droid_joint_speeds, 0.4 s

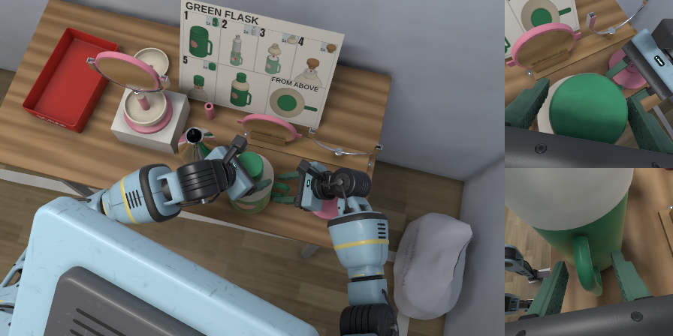R joints 50 22 -36 67 -98 79 -77, 515 -116 852, -6 73 -69, 100 8 -1, 50. L joints 59 11 -56 99 -148 77 23, 518 -44 978, 49 -40 -77, -64 -77 -1, 88. Torso joints 502. Base. Camera 205 -124 2024, 28 7 -96, 25 -97 0

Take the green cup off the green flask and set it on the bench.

[-0.01, 0.01, 0.00, 0.02, 0.00, 0.00, 0.00, 1.00, 0.00, 0.00, 0.00, 0.00, 0.00, 0.00, 0.00, 0.56, 0.000, 0.000, 0.000, 0.000]
